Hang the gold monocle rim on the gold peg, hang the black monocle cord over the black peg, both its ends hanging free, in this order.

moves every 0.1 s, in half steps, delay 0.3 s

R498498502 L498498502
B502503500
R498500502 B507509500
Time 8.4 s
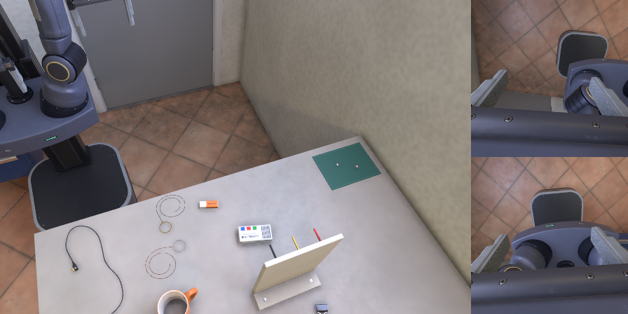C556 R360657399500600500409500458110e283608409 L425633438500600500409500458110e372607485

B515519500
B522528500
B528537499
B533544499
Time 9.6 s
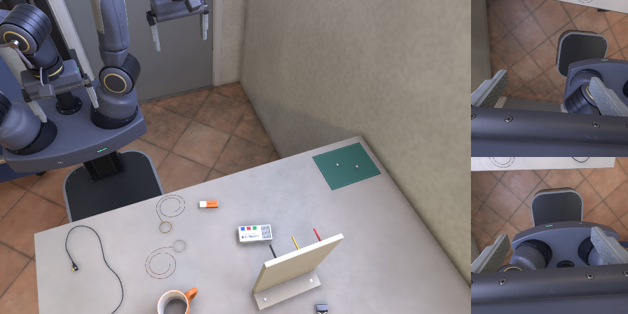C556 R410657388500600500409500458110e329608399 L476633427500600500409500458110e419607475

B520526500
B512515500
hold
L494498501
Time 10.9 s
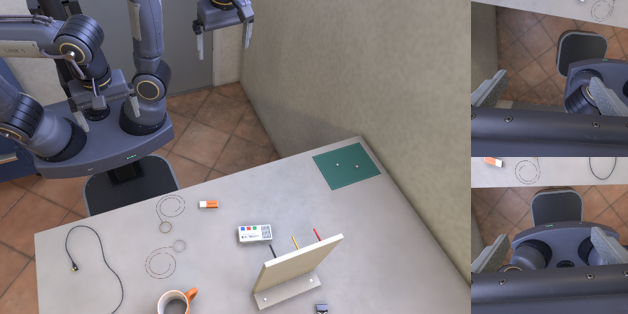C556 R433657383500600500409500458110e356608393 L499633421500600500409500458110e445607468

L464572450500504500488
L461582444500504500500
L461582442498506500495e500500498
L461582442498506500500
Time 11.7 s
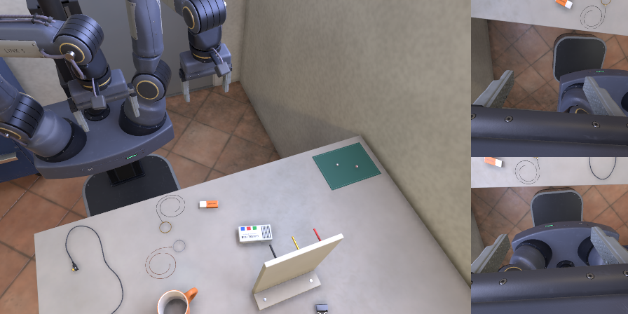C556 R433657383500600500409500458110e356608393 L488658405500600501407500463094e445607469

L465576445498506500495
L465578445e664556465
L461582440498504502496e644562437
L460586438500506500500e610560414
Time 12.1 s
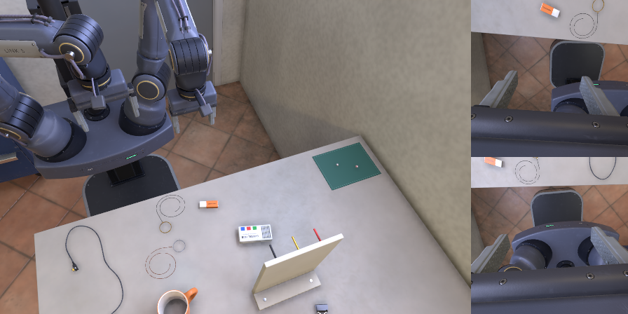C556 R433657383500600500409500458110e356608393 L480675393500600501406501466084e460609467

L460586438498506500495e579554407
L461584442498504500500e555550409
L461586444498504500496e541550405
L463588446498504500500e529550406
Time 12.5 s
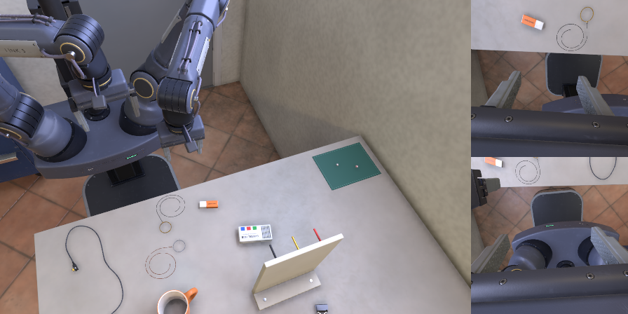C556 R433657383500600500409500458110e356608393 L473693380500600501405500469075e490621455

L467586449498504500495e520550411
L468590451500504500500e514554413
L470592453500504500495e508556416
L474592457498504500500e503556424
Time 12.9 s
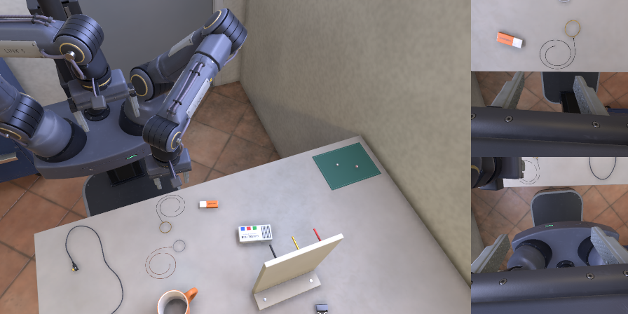C556 R433657383500600500409500458110e356608393 L465711368500600500404500472066e500632435

L479584462498504500500e500552434
L485570470498504500500e499544448
L490548481e497532466
L495526491
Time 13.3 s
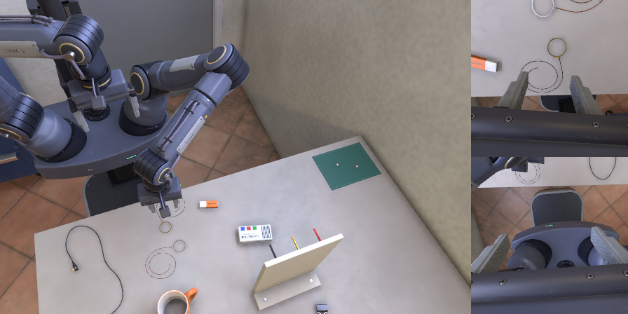C556 R433657383500600500409500458110e356608393 L458731358500600501403500476056e501643417

L498508498498500500497
hold
hold
hold
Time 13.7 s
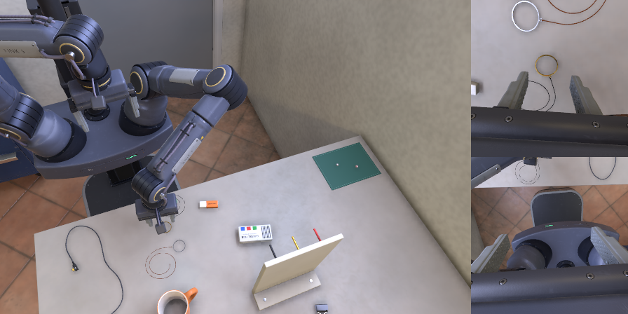C556 R433657383500600500409500458110e356608393 L455742354500600500403500477056e501651408

hold
hold
hold
L498496502
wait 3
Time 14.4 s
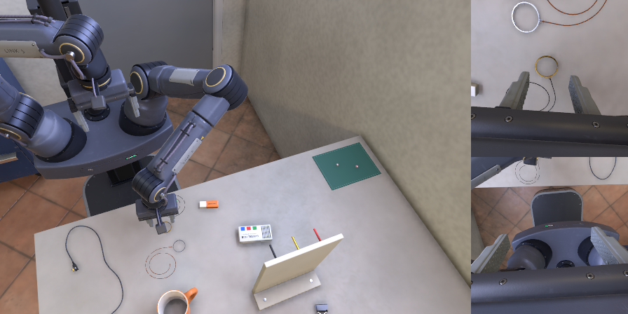C556 R433657383500600500409500458110e356608393 L456742353500600500403500477053e501650409

L502518500
L506536499
L506542499
L504538498
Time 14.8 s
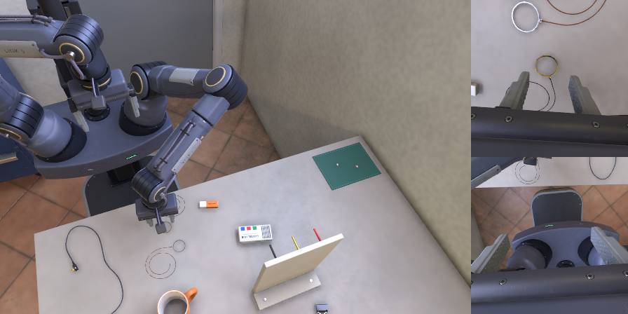C556 R433657383500600500409500458110e356608393 L456742354500600500403500477053e501650409

L502530500
L500524500500500500500
L500514502
hold
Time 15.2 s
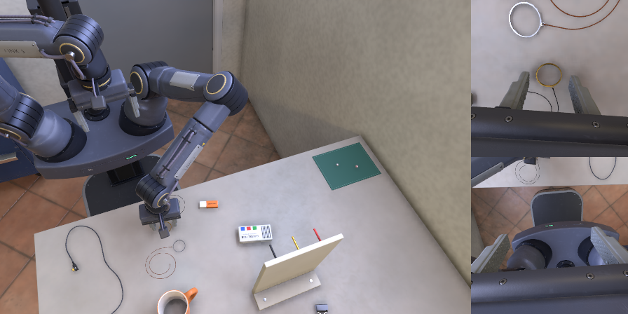C556 R433657383500600500409500458110e356608393 L457750353500600500403500477053e501654406

hold
L498504502500500500476
hold
hold
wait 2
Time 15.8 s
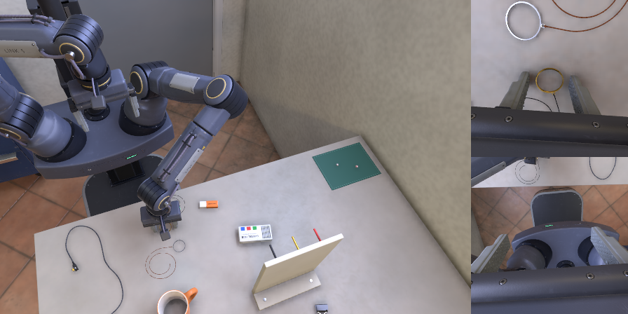C556 R433657383500600500409500458110e356608393 L457753353500600500403500477053e501656405

hold
hold
hold
L500480500496500500500e505492513
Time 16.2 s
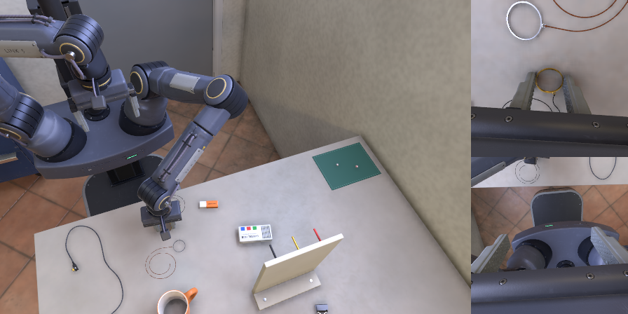C556 R433657383500600500409500458110e356608393 L457753353500600500403500477037e501656405

L504452502490500497500e505472529
L510420505486500497500e504448549
L512398505482500496500e498434560
L514386503480500494500e493428572
L516382505480500494500e489430577
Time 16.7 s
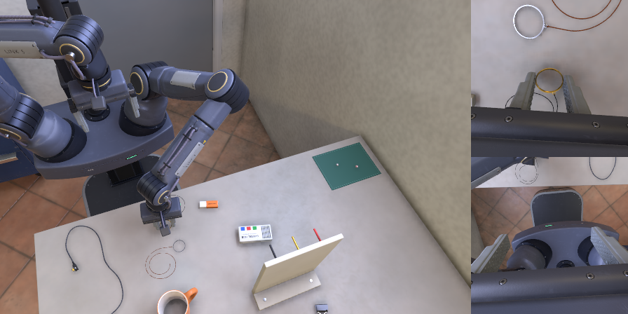C556 R433657383500600500409500458110e356608393 L458746353501600495403500477037e502653408

L514384505480500496500e485438579
L514382503480500496500e480440581
L514386503480500494500e477448576
L516380503480500494500e471450580
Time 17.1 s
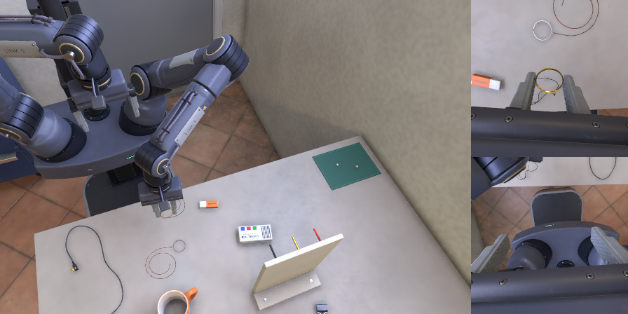C556 R433657383500600500409500458110e356608393 L461723354504598481403500477037e501639422

L514382505480500496500e467456577
L514384505480500496500e461460575
L514382505480500494500e455462572
L514380503478500494500e449464570
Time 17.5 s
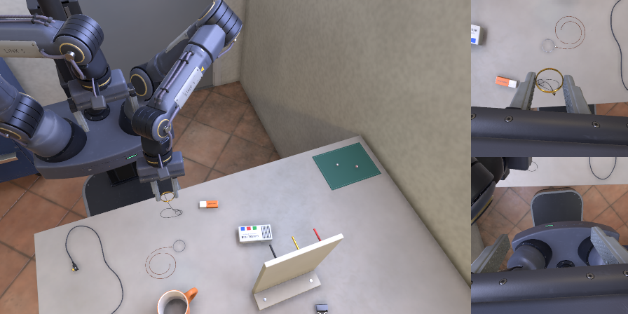C556 R433657383500600500409500458110e356608393 L465698355508594467403500477037e496627440

L514380505478500494500e442466567
L516384505480500496500
L514394505482500496500e400460555
L510408505484500497500
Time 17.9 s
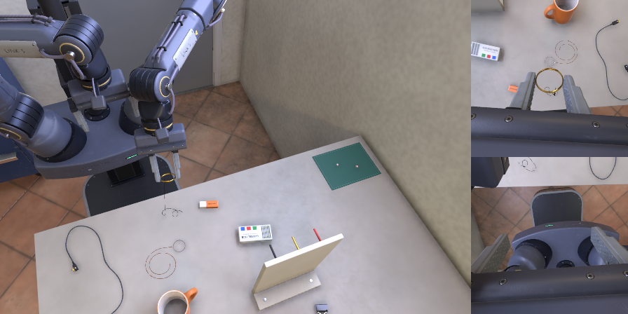C556 R433657383500600500409500458110e356608393 L468674355511588453403500478037e486618455

L512412503484500495500
L522400506480500494500
L541396512476498496500
L562404520478494494500
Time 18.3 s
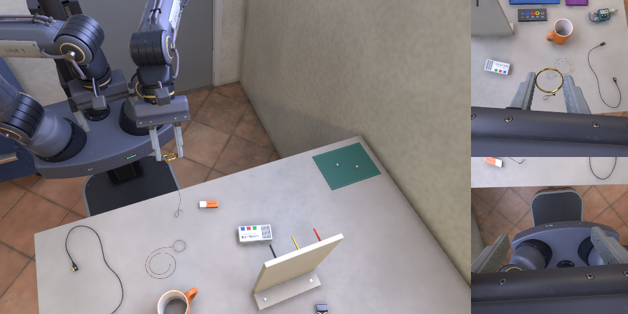C556 R433657383500600500409500458110e356608393 L471653356513581443403500477037e465610467

L582420524481488492500
L600446527485480493500
L610468530489476493500
L615486533491476493500
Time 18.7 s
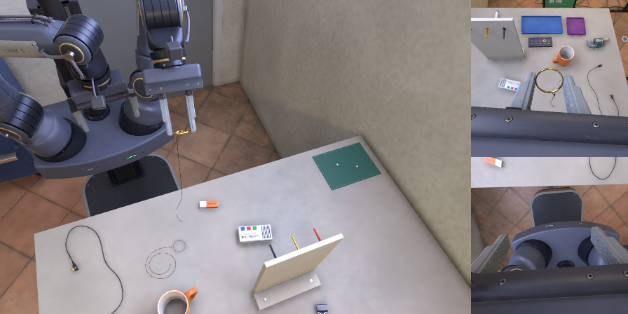C556 R433657383500600500409500458110e356608393 L481632359518571432403500475037e452608472

L615496533490478495500e501498492
L615500533490480495500e507498489
L613498533493480493500
L615498533493478493500
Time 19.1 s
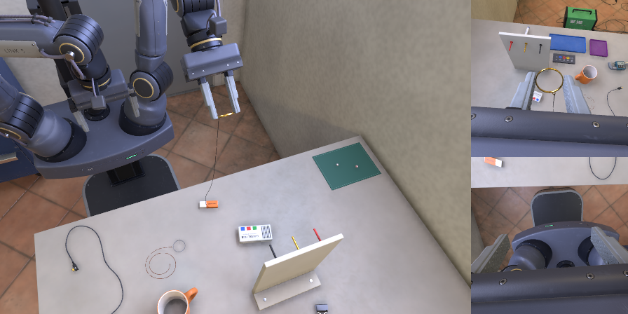C556 R433657383500600500409500458110e356608393 L504627365532564430408502460037e450608473

L613498533490478495500
L615498535490480495500
L611498534491480493500
L613498535491478493500
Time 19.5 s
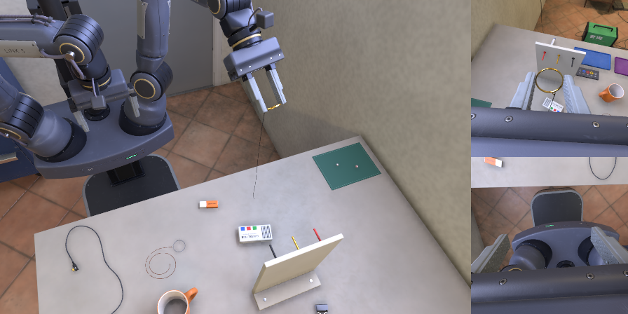C556 R433657383500600500409500458110e356608393 L529626371544559432415502447037e454608471

L612502530491478493500
L610512522491476493500
L590528504489480493500
L541554470491498493500
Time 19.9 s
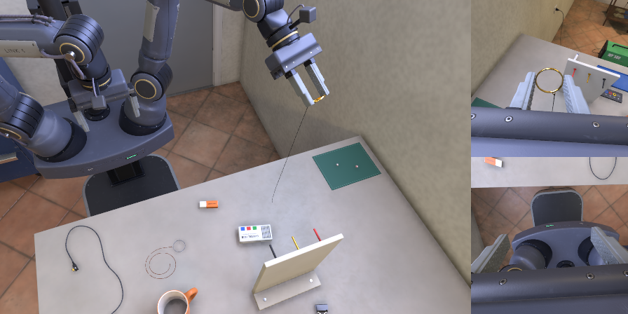C556 R433657383500600500409500458110e356608393 L554627378556552436424501435037e462609468

L493574443492516495500
L462578430494522495500
L451580427496522498500
L447578425496520498500
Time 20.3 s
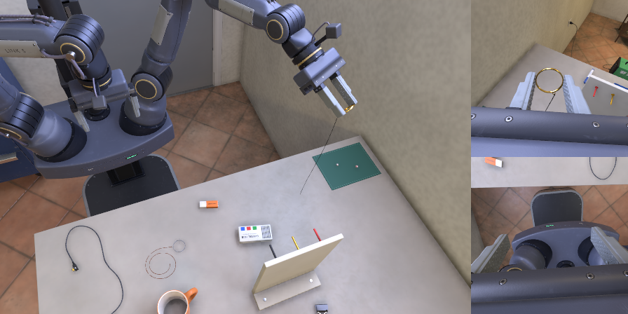C556 R433657383500600500409500458110e356608393 L569636376563546437429500430037e473613465

L445576425496520498500
L446576429496520498500
L446576429496520498500
L447580427496520498500
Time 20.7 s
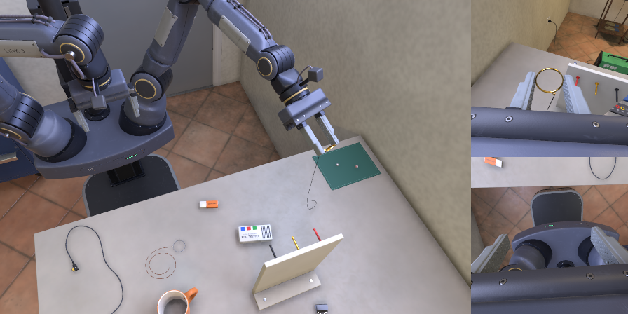C556 R433657383500600500409500458110e356608393 L560653360553542427419499441037e478615463

L446578429496520498500
L448572431496518498500
L453564439498516498500
L462550454498514498500
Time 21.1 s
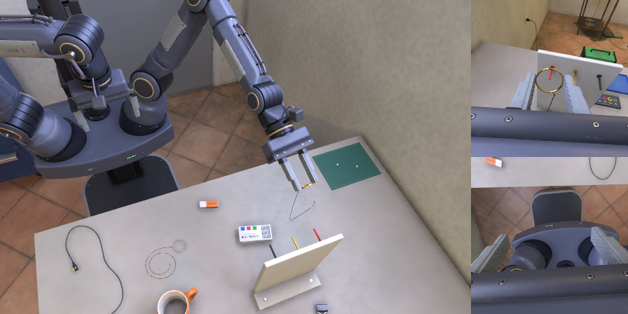C556 R433657383500600500409500458110e356608393 L549669345543540419412499453037e487619458

L476530474498508498500
L489512489
L494502495500502500500
hold
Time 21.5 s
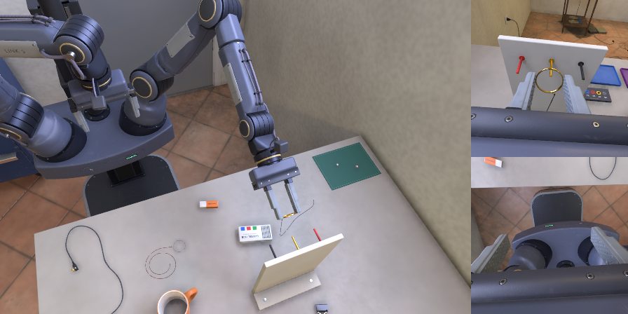C556 R433657383500600500409500458110e356608393 L541682333534538414407500463037e495625451

L498498502
hold
hold
L496494502
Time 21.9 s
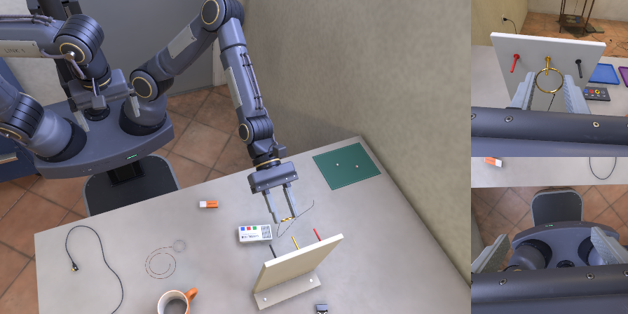C556 R433657383500600500409500458110e356608393 L540683332533537413407500464037e497626449

hold
L496496502
hold
hold
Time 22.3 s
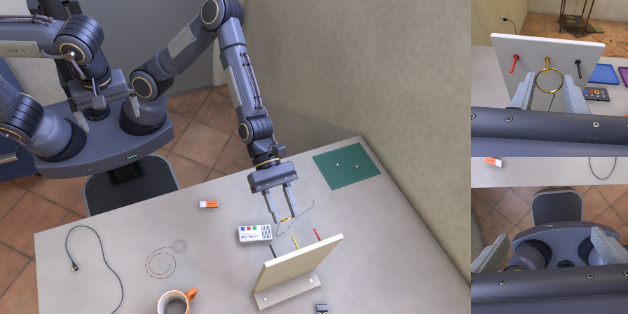C556 R433657383500600500409500458110e356608393 L540683332533537413407500464037e497626449

hold
hold
hold
hold
